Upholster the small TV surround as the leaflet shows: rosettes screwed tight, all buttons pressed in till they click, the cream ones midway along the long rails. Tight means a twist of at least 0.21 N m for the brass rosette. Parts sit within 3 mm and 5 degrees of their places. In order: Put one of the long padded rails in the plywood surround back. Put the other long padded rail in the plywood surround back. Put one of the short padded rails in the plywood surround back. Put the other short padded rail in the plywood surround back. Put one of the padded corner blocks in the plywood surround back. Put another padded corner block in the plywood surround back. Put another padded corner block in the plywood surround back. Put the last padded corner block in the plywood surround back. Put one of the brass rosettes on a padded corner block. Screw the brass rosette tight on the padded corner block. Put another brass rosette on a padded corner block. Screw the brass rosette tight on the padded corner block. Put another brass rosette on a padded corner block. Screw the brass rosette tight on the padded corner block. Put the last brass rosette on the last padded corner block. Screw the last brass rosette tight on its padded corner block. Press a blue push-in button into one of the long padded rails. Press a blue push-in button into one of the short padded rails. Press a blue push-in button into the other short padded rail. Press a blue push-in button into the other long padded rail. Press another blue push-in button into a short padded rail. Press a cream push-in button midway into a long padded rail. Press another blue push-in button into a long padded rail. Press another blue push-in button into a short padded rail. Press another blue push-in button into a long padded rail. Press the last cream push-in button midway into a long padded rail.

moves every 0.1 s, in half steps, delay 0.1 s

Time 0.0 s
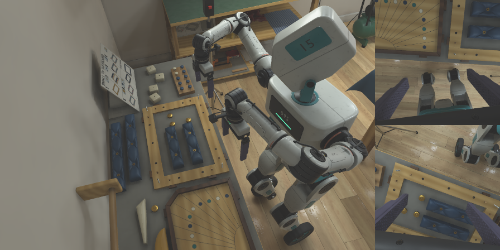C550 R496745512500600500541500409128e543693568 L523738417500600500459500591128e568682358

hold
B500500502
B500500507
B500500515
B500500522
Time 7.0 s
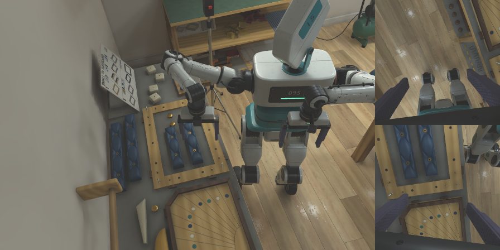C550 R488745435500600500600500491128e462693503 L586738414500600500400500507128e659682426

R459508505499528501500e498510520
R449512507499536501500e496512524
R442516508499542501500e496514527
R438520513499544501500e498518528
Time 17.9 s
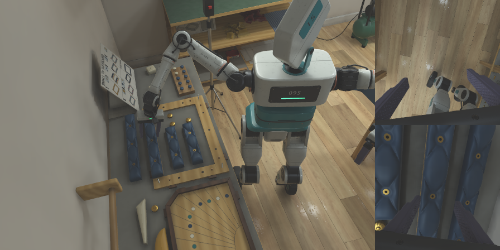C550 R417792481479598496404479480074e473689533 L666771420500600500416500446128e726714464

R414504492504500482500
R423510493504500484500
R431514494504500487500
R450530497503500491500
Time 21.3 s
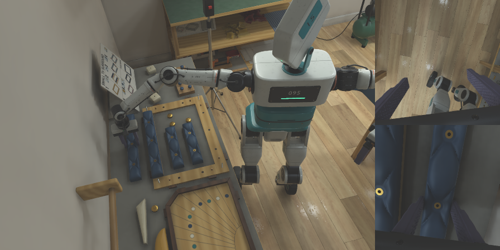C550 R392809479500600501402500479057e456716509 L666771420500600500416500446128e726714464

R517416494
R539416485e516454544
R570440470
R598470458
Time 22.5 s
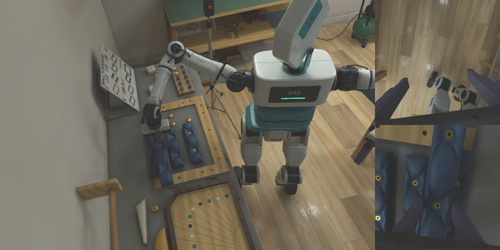C550 R438791459499600500402500479057e465696523 L666771420500600500416500446128e726714464

R500500500
hold
hold
B500500495
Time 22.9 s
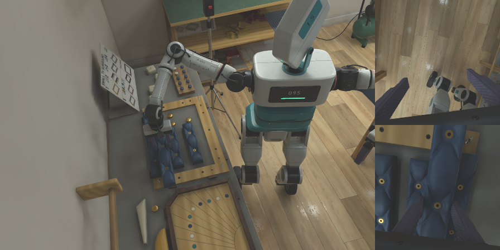C550 R439792459500600500402500479057e465696523 L666771420500600500416500446128e726714464

B500500487
B500500477
B500500468
R500498503 L499500499 B500500460
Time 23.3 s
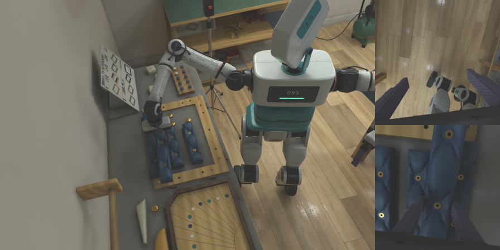C550 R436792469500600500401500486057e466696532 L660771416500600500413500451128e723714456

B500500452
B500500444
R499500502 B500500438
B500500433
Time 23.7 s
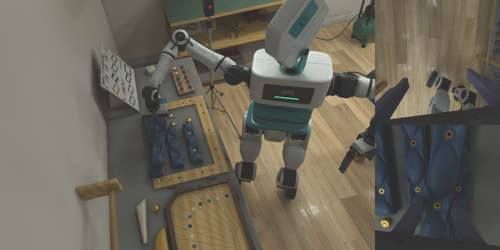C550 R432792496500600500400500503057e473696553 L644771406500600500406500466128e712714435

B500500428
B500500424
L498500499 B500500422
B500500421
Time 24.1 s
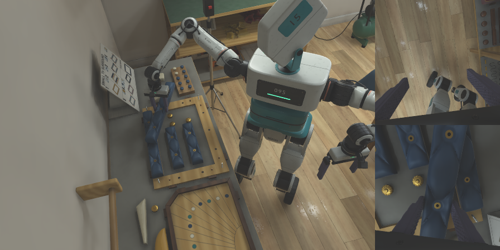C550 R434792534500600500403500525057e486696579 L619771397500600500401500489128e692714409

B500500421
R502498500 B500500421
B500500423
B500500427
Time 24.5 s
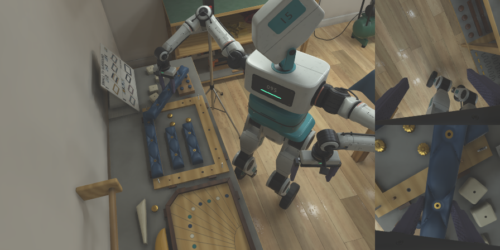C550 R445792572500600500412500548057e507696603 L592771394500600500401500513128e666714389

B500500432
L502500500 B500500437
B500500443
B500500450
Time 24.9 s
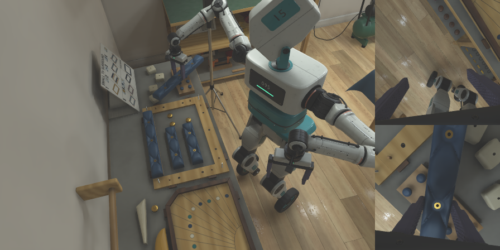C550 R459792597500600500422500563057e523696615 L572771396500600500405500530128e647714379

R498498498 B500500457
B500500465
B500500475
L502500500 B500500484
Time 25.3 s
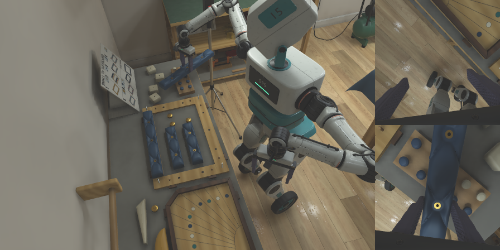C550 R471792614500600500431500572057e540696625 L558771400500600500410500543128e627714372

R500498498
hold
R499500498
hold
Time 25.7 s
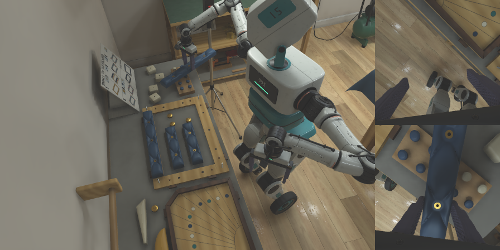C550 R472792614500600500432500573057e541696626 L557771401500600500410500544128e626714372

hold
hold
R504494468500492500500
R505490432500482500500
R508488405500474500500
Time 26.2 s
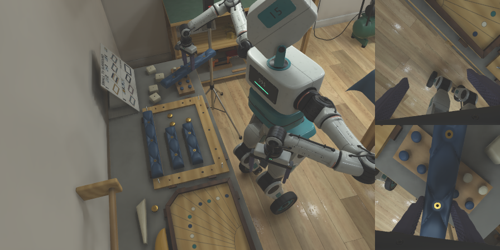C550 R473791610500600500429500570057e541696625 L557771401500600500410500544128e626714372

R509488388500470500500
R510490381500468500500
R509492380498466499500
R511494377498466499500
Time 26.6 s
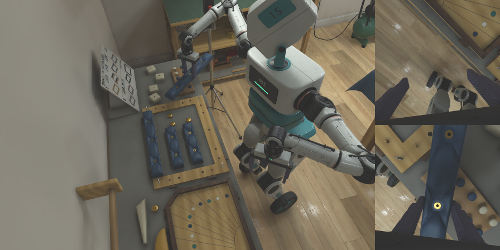C550 R475789585500600501414499552057e532701625 L557771401500600500410500544128e626714372

R511496379498468501500e428588494
R509498380498468501500
R507498378496466501500
R509502378498466499500e401642431
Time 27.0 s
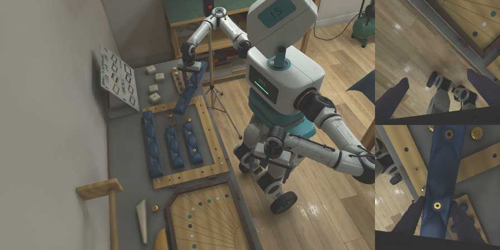C550 R477788559500600501404500528057e514726620 L557771401500600500410500544128e626714372

R511504377498468499500e404622406
R511504377500468500500e413578399
R511508377498466501500e423528398
R509508380498466501500e431496405
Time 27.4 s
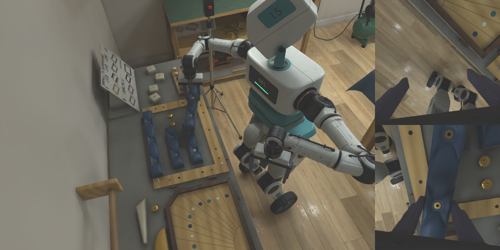C550 R479789532500600501400500503057e494744598 L557771401500600500410500544128e626714372

R511510387498470501500e441476412
R508508407498474499500e458474426
R507506432498480499500e473484447
R505504464e488496472
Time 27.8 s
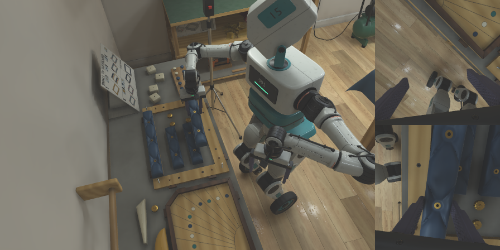C550 R480791509500600501402500481057e484739581 L557771400500600500410500544128e626714372

Re498502492
hold
hold
R525504487
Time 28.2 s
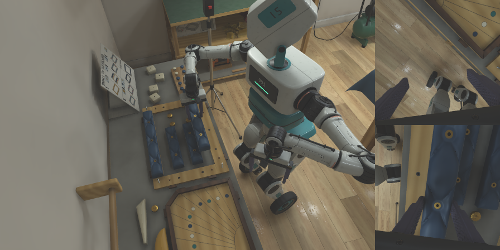C550 R481791507500600500402500479057e483740580 L557771401500600500410500544128e626714372

R549508474
R562510469500498500500
R564512468e490500470
R555520473e490492472
